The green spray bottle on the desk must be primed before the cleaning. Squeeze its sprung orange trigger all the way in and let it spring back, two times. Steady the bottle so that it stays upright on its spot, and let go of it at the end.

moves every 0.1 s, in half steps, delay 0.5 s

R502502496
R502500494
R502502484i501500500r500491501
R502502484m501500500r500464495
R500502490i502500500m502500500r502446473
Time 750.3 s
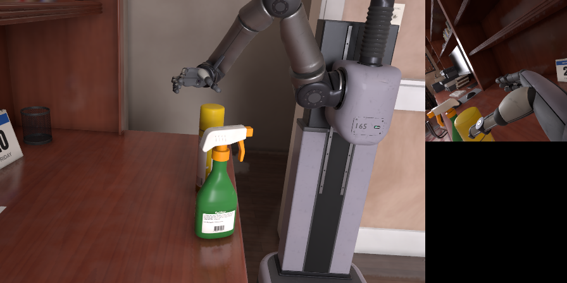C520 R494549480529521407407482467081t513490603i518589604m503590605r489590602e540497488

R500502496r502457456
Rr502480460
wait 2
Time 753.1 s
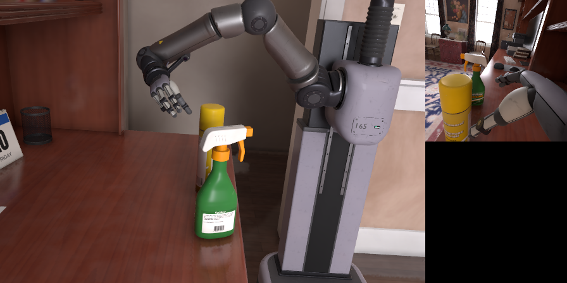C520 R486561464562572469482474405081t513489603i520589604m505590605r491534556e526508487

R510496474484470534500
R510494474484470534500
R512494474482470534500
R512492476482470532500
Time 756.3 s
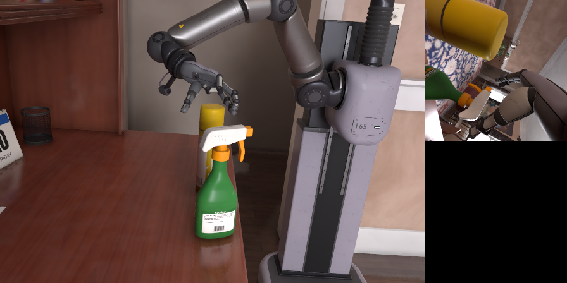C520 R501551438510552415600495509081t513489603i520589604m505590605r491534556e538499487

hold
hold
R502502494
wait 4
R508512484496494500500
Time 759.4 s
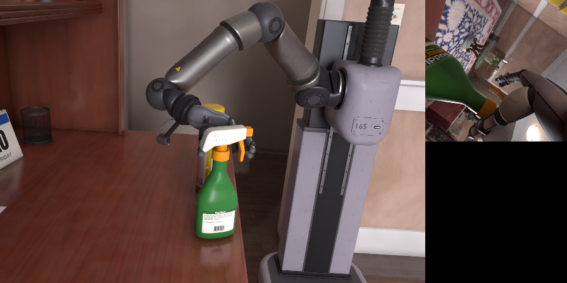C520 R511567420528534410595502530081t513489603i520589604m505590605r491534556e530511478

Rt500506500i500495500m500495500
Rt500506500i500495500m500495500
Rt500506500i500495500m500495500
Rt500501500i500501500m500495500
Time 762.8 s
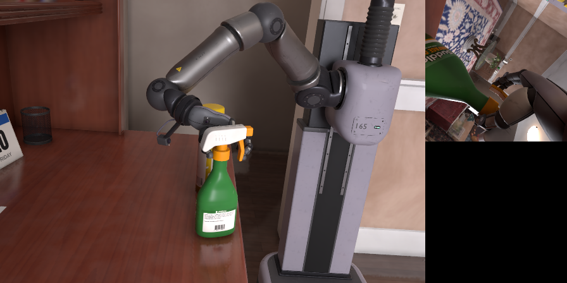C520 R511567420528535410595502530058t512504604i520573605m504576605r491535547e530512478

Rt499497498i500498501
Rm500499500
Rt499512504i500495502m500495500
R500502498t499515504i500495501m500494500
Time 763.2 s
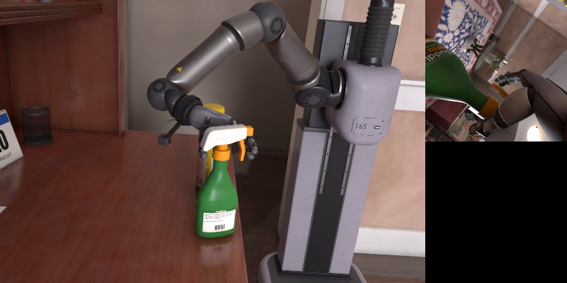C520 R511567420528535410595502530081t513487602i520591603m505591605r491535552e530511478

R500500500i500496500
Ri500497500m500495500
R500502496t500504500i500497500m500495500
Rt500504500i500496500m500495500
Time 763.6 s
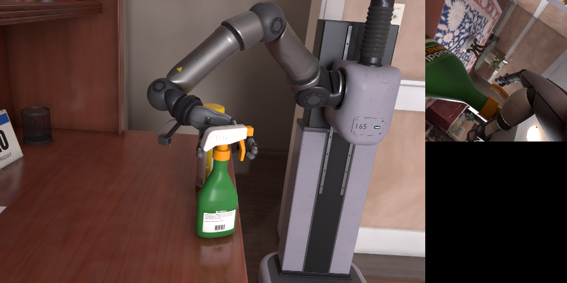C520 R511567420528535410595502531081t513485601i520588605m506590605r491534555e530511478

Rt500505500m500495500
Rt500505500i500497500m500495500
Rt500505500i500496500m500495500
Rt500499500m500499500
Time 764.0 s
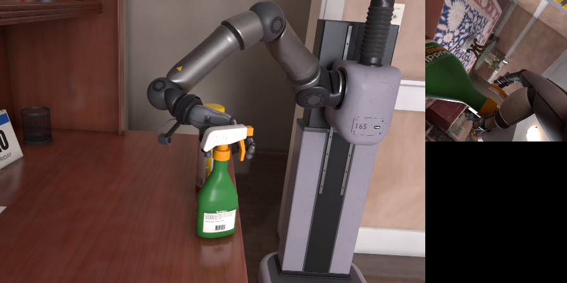C520 R511567420528535410595502531071t512499605i520582606m506583605r491534555e530511478

Rt500499500i500496500
R500504496t500502500i500501500
R496504494498500502500t500514500i500497500m500494500r500500499
R494504494t501525498i500491500m500489499r500500497
R492504494t502530496i499486500m500484498
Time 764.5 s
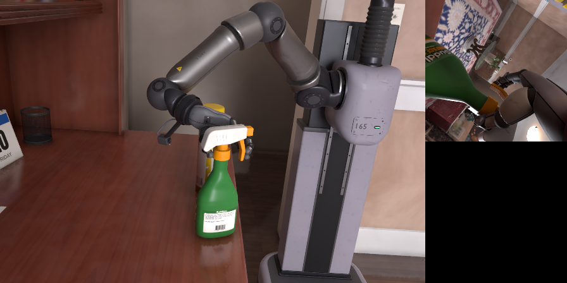C520 R511567420528535410595502531060t513504604i519576606m505577605r491534555e530511478

R492502494500498502500i499486500
R494502494t503527493i499485498m499481496r500500498
R494502494500500504500t503526493i499486498m499479496r500500498
R494502494t503526492i499486497m499478495r500500498
Rt503527493m499480496r500500498
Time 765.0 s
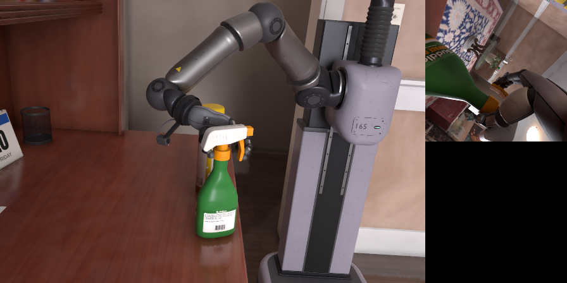C520 R510567420528534410595503530053t512509605i520573606m506576605r491534554e530512478

hold
Rt502529492i500489498r500501498
hold
hold
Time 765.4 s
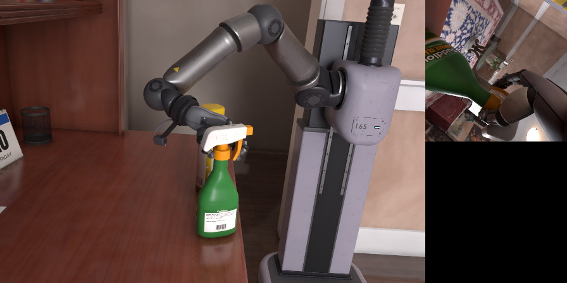C520 R509567419527534410595505531044t513513604i519567605m506572605r491534551e529512477

R506502498500500498500t501515498i499495500m499491499
R512502500502500496500t500499500i499500500m500499500r500499501
R516500500t500498500i500501500m500501500
R516500502t501499500i500502500m500502500
R512502500t500502500i499500500m500502500
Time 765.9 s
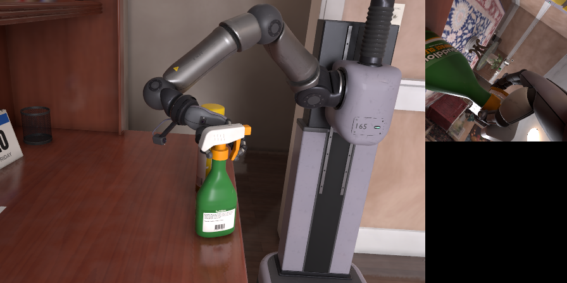C520 R509567419527534410595505531044t513513604i520566605m506571605r491535549e529513477

R508502500t500497500i499503500m500506500r500500502
R504502502t500489499i500512499m500515499r500500504
R500502508t500483497i500518497m500515499r500500504
R494502518t500485497i500513499m499508500r500500504
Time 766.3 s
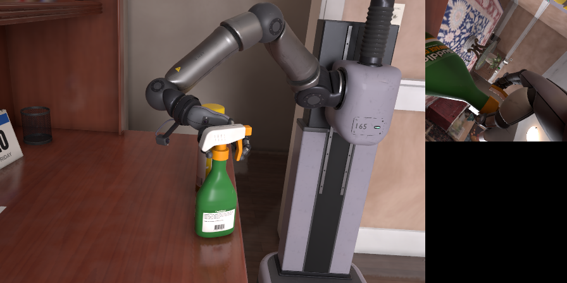C520 R511567420528534410595503530056t513505605i520572605m506575605r491534549e530512478

R490502526t500494499i500505500
R490496530t500501501
R492484528
R492462522
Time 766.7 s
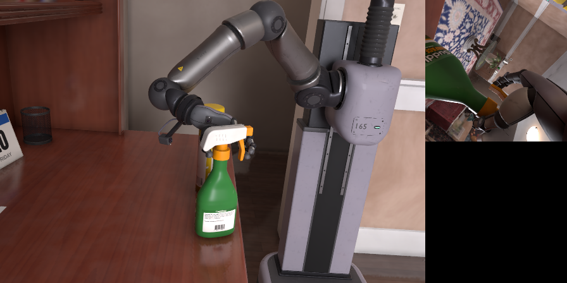C520 R512567421528534410595503530080t513494604i520584605m506588605r491534553e531510478

R494440516
R494422516e520452546
R496414516
R494414516
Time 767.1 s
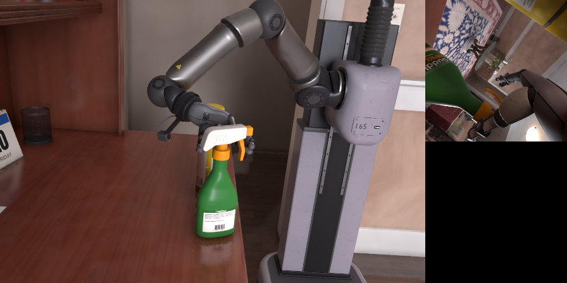C520 R510566426528534410595503530081t513488603i520589604m505590606r491534555e530509480

R496424514
R498450506500498498500
R498476502
R500494498
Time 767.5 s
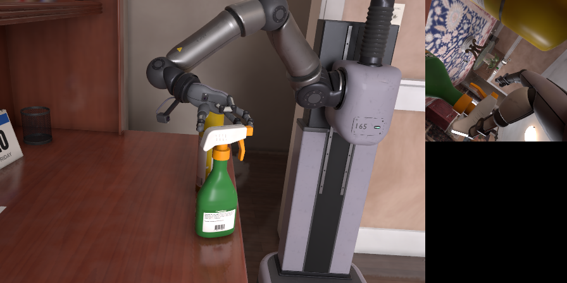C520 R509553430528534410595503530081t513489603i520588605m505590606r491534555e533503485

hold
hold
hold
hold
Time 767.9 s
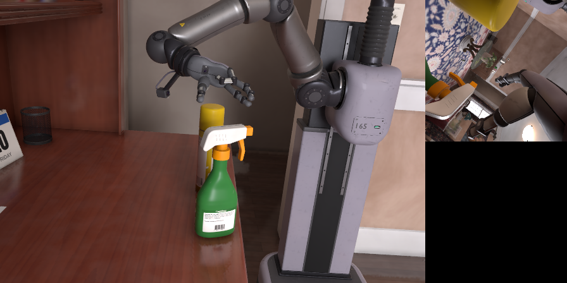C520 R508543432528534410595503531081t513489603i520588605m505590606r491534555e536500487

hold
hold
hold
hold
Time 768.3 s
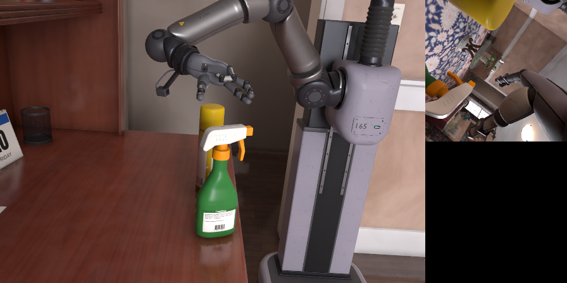C520 R508543432529534410595502531081t513489603i520588605m505590606r491534555e535500488

hold
hold
hold
hold
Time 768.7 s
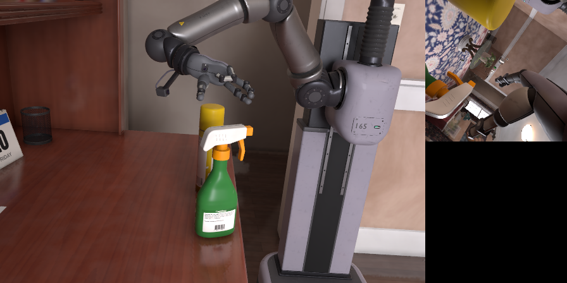C520 R508543432529534410595502531081t513489603i520588605m505590606r491534555e535500488

done
